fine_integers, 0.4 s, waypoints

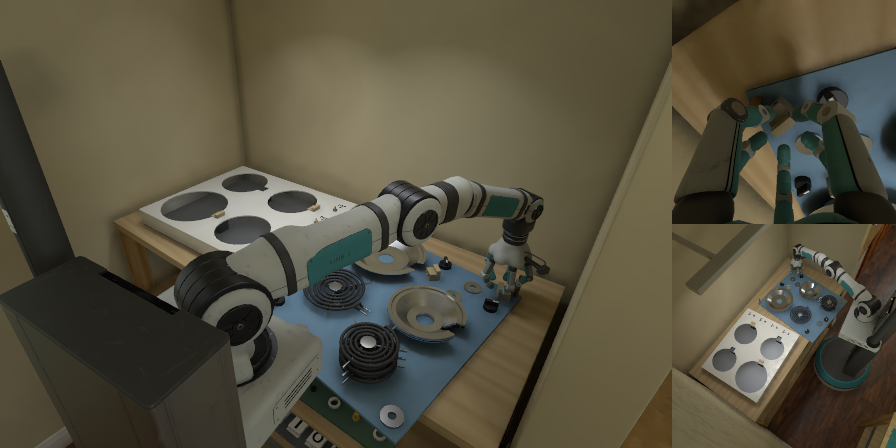R 757 -320 56, 7 0 -100, -11 99 -1, 45, tips 0 -31 146, 29 -9 147, 18 25 146, -18 24 147, -29 -9 146. Base. Camera -242 -367 761, 74 43 -51, 52 -86 2
75713,-32019,5557,-1713,30621,-89,4493,0,-3086,14622,2864,-905,14667,1795,2458,14636,-1785,2424,14666,-2874,-906,14648,0,0,0

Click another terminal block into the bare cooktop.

75693,-32020,5233,-1712,30638,-78,4340,0,-2986,14622,2664,-905,14667,1695,2358,14636,-1685,2324,14666,-2774,-906,14648,-1,7,-1
